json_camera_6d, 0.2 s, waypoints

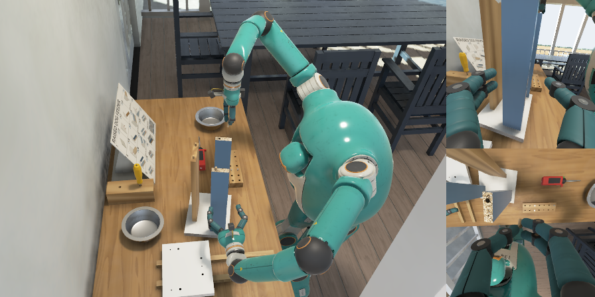R 25 -107 1408, -4 73 68, -13 -68 72, 2, tips 0 -11 145, 12 9 147, -12 7 146. L 6 218 1339, -19 -69 70, 98 -13 14, 80, tips 0 49 145, 12 -48 147, -12 -47 146. Base. Camera 1283, 4 -73 -68
{"right": {"position": [0.025, -0.107, 1.408], "rotation": [-0.990, 0.064, -0.123, -0.134, -0.680, 0.721], "gripper": 0.002, "thumb": [0.000, -0.011, 0.145], "index": [0.012, 0.009, 0.147], "middle": [-0.012, 0.007, 0.146]}, "left": {"position": [0.006, 0.218, 1.339], "rotation": [0.007, -0.710, -0.704, 0.981, -0.132, 0.143], "gripper": 0.080, "thumb": [0.000, 0.049, 0.145], "index": [0.012, -0.048, 0.147], "middle": [-0.012, -0.047, 0.146]}, "base": [0.000, 0.000, 0.000]}

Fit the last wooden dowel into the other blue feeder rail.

{"right": {"position": [0.018, -0.110, 1.367], "rotation": [-0.993, 0.049, -0.103, -0.108, -0.683, 0.722], "gripper": 0.001, "thumb": [0.000, -0.010, 0.145], "index": [0.012, 0.009, 0.146], "middle": [-0.012, 0.007, 0.146]}, "left": {"position": [0.006, 0.219, 1.339], "rotation": [0.005, -0.710, -0.704, 0.981, -0.133, 0.142], "gripper": 0.080, "thumb": [0.000, 0.050, 0.145], "index": [0.012, -0.048, 0.147], "middle": [-0.012, -0.048, 0.146]}, "base": [0.000, 0.000, 0.000]}
